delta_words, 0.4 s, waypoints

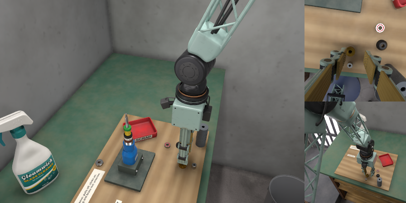R 107 650 547, 0 100 0, 32 0 95, 45. Camera 727, 0 62 78, 100 0 0

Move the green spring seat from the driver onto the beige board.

R left 21 up 45 near 9 tipaway 0
